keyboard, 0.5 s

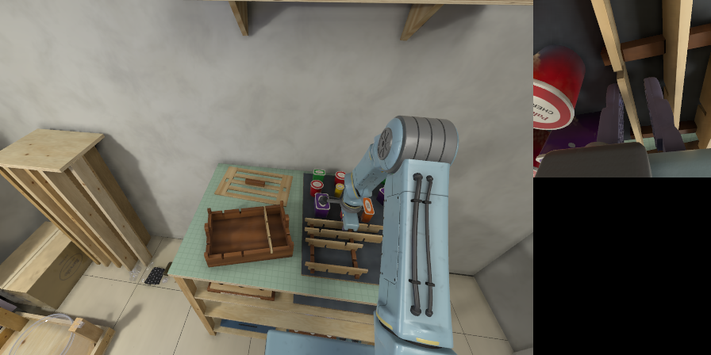R 287 692 508, 1 100 0, -14 0 -99, 20. Camera 740, 0 68 73, 100 0 0

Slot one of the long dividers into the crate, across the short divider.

> x20
